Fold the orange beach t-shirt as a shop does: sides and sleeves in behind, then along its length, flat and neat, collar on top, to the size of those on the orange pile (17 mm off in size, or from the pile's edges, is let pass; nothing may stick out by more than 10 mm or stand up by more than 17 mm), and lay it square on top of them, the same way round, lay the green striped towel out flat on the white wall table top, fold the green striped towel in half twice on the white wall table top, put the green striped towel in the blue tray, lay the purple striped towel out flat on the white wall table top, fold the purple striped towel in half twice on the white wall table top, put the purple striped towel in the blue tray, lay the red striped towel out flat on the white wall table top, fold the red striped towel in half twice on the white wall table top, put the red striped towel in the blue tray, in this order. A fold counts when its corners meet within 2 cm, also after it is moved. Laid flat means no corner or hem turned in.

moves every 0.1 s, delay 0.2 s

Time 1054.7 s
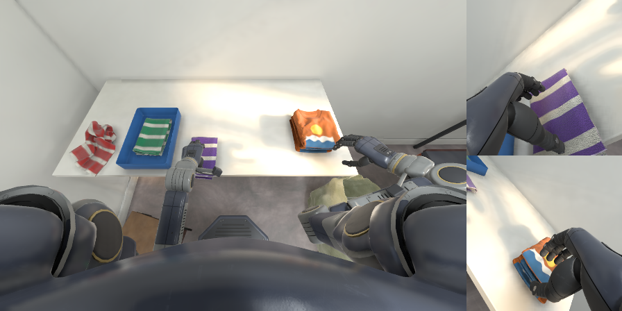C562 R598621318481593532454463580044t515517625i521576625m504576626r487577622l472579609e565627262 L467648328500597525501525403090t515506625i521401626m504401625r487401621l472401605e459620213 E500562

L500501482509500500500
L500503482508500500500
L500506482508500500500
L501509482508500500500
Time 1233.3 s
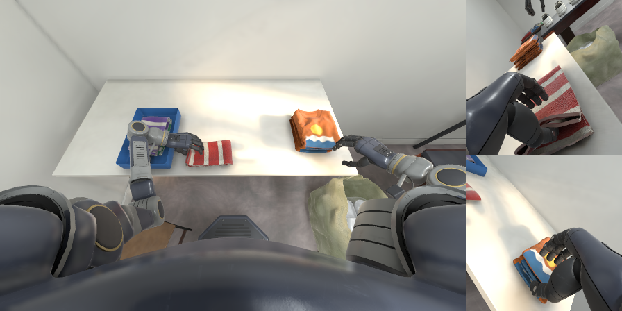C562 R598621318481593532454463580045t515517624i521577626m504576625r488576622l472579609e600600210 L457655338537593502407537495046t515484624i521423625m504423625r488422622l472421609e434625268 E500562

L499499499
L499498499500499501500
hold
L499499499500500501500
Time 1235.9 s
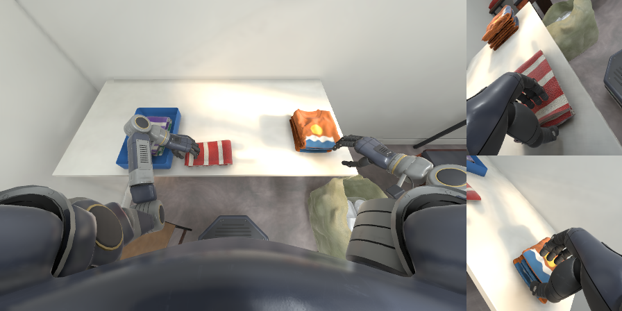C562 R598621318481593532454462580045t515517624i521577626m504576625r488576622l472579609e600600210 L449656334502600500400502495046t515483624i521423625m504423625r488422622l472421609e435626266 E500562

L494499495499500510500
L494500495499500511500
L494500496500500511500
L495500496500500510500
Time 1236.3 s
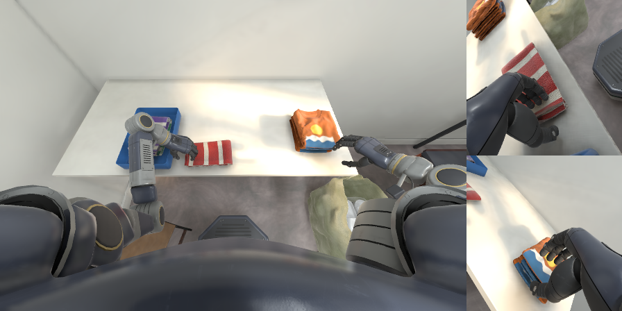C562 R598621318481593532454463580045t515517624i521577626m504576625r488576622l472579609e600600210 L446655332487599499401487495046t515483624i521423625m504423625r488422622l472421609e435626265 E500562

L495500496499500508500
L496500497500500506500
L497499498500500504500
hold
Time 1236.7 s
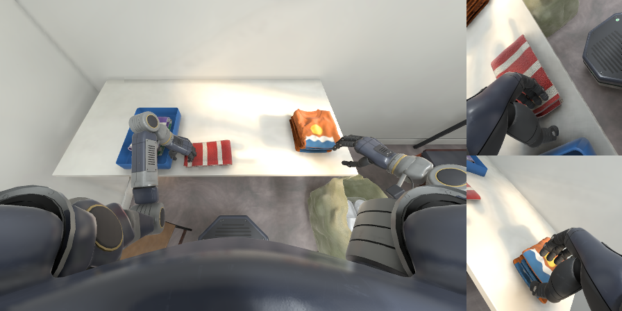C562 R598621318481593532454462580045t515517624i521577626m504576625r488576622l472579609e600600210 L443655331473596499404473495046t515483624i521422625m504422625r488422622l472421609e435627265 E500562

L499500499
hold
Li500501501
hold
L499499499t500505500i500496501m501496500r500495500l500495500
L500496499t500513500i500486499m501486499r500487500l500487499
L500492500500500499500t500516500i500479499m501479499r500484500l500485497
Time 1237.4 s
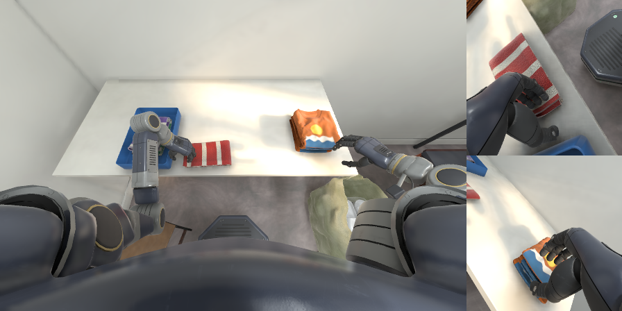C562 R598621318481593532454462580045t515517624i521577626m504576625r488576622l472579609e600600210 L443655331471596498404471495046t515484624i521423626m504422625r488422622l472420609e435627264 E500562

L502488501500501497500i500481498m500487500
L503486501501501496500i500493499m499496500
L505486502501500496500i500502500m499502500
L508488503500500495500i500505501
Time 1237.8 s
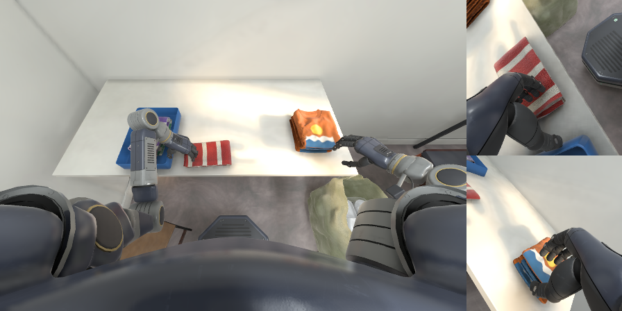C562 R598621318481593532454462580045t515517624i521577626m504576625r488576622l472579609e600600210 L444651331473596499404473496082t515499624i521401625m505404625r487406622l473407608e435626266 E500562

L511489504500500494500
L514491505500499494500
L516493506500499494500
L518494506500499494500
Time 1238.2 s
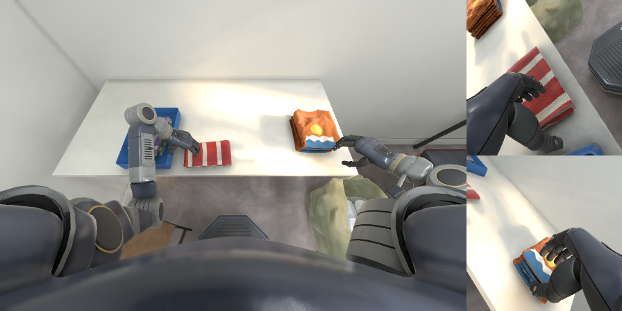C562 R598621318481593532454462580045t515517624i521577626m504576625r488576622l472579609e600600210 L448646333481598499402481495080t515501624i521405625m504406625r487405622l473407608e434625269 E500562

L518496506501500494500
L516499505501500494500
L515501505501499495500
L516502505500499495500e499499502
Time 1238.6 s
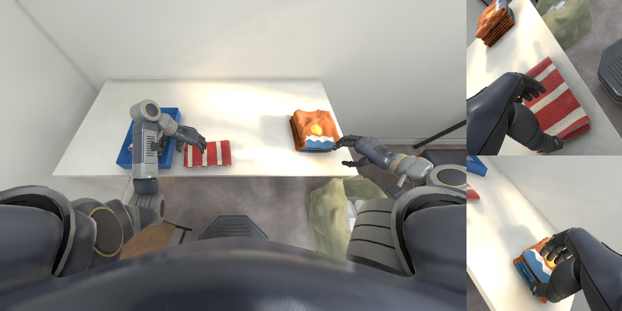C562 R598621318481593532454463580045t515517624i521577626m504576625r488576622l472579609e600600210 L457644336490599499401490495080t515501624i521406626m504406625r487405622l473407608e435625271 E500562

L517503505500500496500
L516504504501499496500
L515506503501499496500
L513506503
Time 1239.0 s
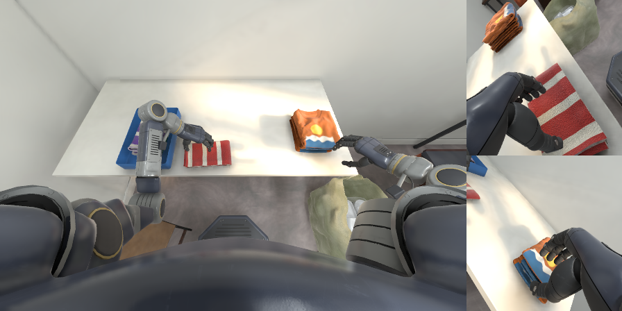C562 R598621318481593532454463580045t515517624i521577626m504576625r488576622l472579609e600600210 L464646339496600500400496494080t515501624i521406626m504406625r487405622l473407608e435624272 E500562

L510505503500500498500
L507504502500500498500
L503502500
hold
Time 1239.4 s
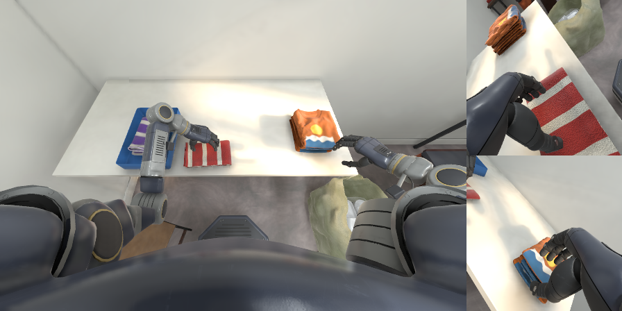C562 R598621318481593532454462580045t515517624i521577626m504576625r488576622l472579609e600600210 L470648340500600500400500493080t515501624i521406626m504406625r487405622l473407608e436625272 E500562

hold
hold
hold
L500502499
L500505499
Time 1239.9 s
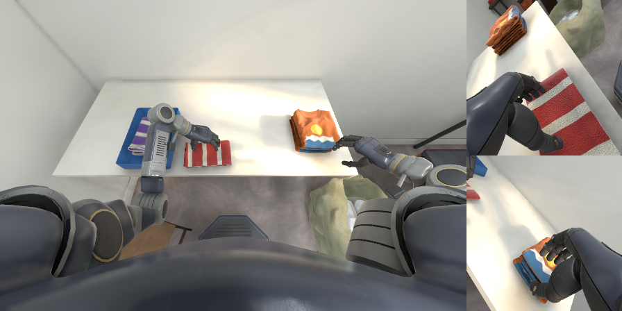C562 R598621318481593532454462580045t515517624i521577626m504576625r488576622l472579609e600600210 L470649340501600500400501493080t515501624i521406626m504406625r487405622l473407608e436625272 E500562

L501508499
L501510500
L501512499
L501513499
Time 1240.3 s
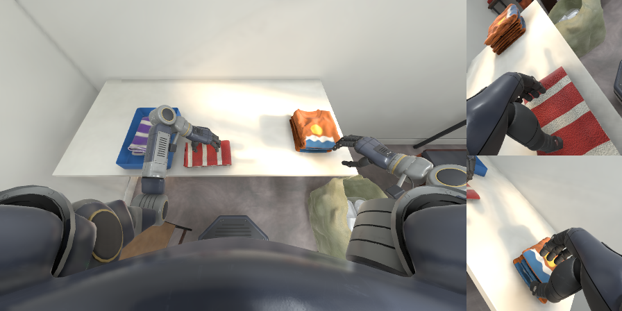C562 R598621318481593532454462580045t515517624i521577626m504576625r488576622l472579609e600600210 L471651340501600500400501493080t515501624i521406626m504406625r487405622l473407608e437625271 E500562

L501512499
L500510499
L500508499
L500506499
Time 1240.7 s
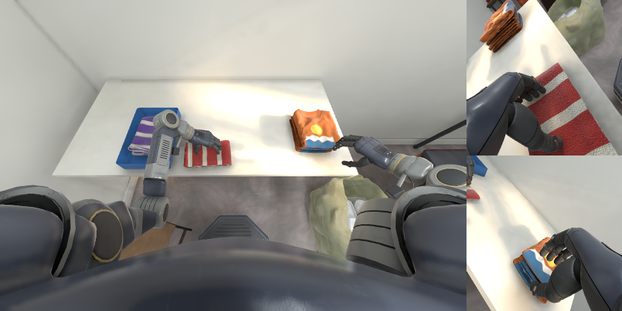C562 R598621318481593532454462580045t515517624i521577626m504576625r488576622l472579609e600600210 L472657340501600500400501493080t515501624i521406626m504406625r487405622l473407608e438626270 E500562

hold
hold
Lm500500501
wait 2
L499501499500498500500m500499500
L499501499500496500500
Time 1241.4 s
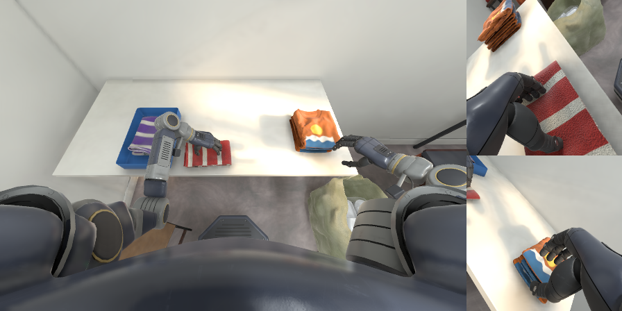C562 R598621318481593532454462580045t515517624i521577626m504576625r488576622l472579609e600600210 L472659340501600500400501493080t515501624i521406626m504406626r488405622l473407608e438626269 E500562

L498501499500494500500
L498501499500492500500i500500499
L498501498500490500500
L497501498500490500500
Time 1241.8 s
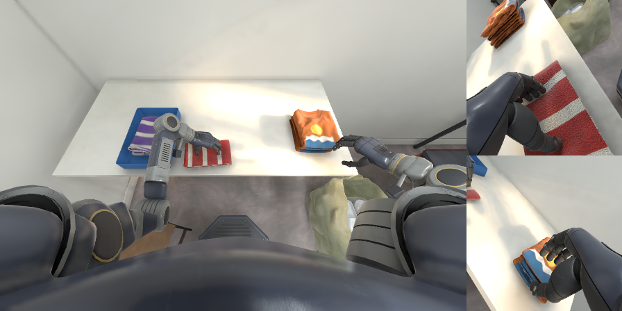C562 R598621318481593532454462580045t515517624i521577626m504576625r488576622l472579609e600600210 L471659340501600500401501487080t514501624i521406626m504405625r488405622l473407608e438626268 E500562

L497501498500489500500i499500500
L497501498500489500500
L497501499500489500500t502500501
L497501498500489500500i500501501
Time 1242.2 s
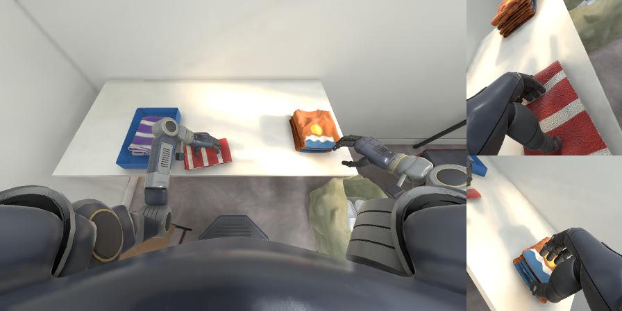C562 R598621318481593532454462580045t515517624i521577626m504576625r488576622l472579609e600600210 L471659340501600500404501472080t514500624i521405625m504405625r488405622l473407608e440628263 E500562

L497501498500489500500m500501500
L497501498500489500500
L497501498500489500500t502498500i500504500r500506500l500503501
L497501498499489500500t501491501i500507501m500503500
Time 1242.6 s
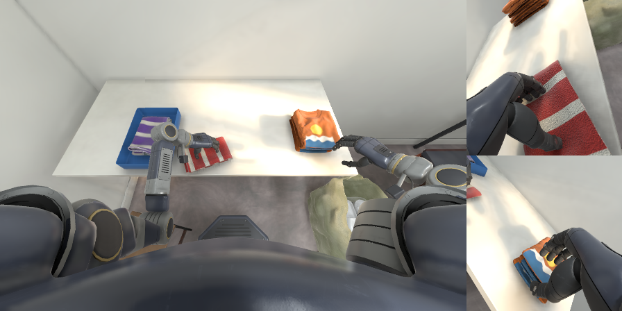C562 R598621318481593532454462580045t515517624i521577626m504576625r488576622l472579609e600600210 L470659340501600501410501457080t514500625i521406626m504405625r488405622l473407608e442629259 E500562

L497501498499489500500t501484501i500510501m500505500
L498502498500489500500t501487500i500508500r500503500l499499500
L497501498500489500500t501495500i500504500l499499500
L497501498500490500500t501500499m500501500r500504500l499501500
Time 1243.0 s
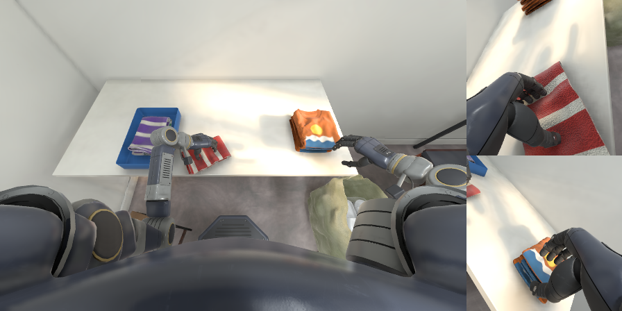C562 R598621318481593532454462580045t515517624i521577626m504576625r488576622l472579609e600600210 L469659339501600500417501444065t514491626i521412626m504409625r488411622l473412610e444629255 E500562

L498501498500490500500i500502499m500503500r500506500l500504500
L498502498500489500500t501503499l500504500
L497501498500489500500t501502499i500503499m500503500r500506500l500504499
L497501497500489500500t501501500i500503500m500503500r500505500l500504500
